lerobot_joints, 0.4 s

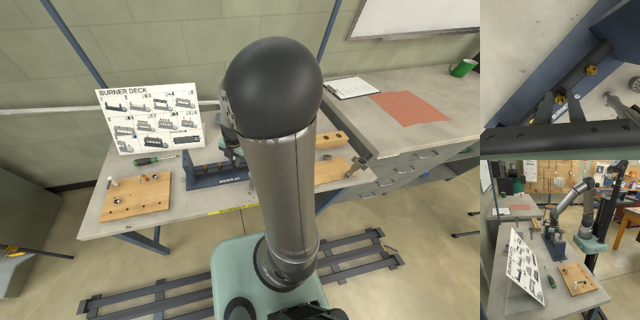R joints -41 16 -34 126 13 42 -140, 420 73 72, 0 0 -100, -65 -76 0, 22. Torso joints 432. Base. Camera 5 135 636, 59 -12 -80, -20 -98 0
{"j1.pos": -41.4, "j2.pos": 15.6, "j3.pos": -33.9, "j4.pos": 126.1, "j5.pos": 12.6, "j6.pos": 41.5, "j7.pos": -140.3, "grip.pos": 20, "t1.pos": 432.1, "forward.pos": 0.0, "left.pos": 0.0, "turn_left.pos": 0.0}

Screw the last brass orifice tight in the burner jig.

{"j1.pos": -41.2, "j2.pos": 15.6, "j3.pos": -33.6, "j4.pos": 126.0, "j5.pos": 12.6, "j6.pos": 41.5, "j7.pos": -141.5, "grip.pos": 0, "t1.pos": 432.1, "forward.pos": 0.0, "left.pos": 0.0, "turn_left.pos": 0.0}
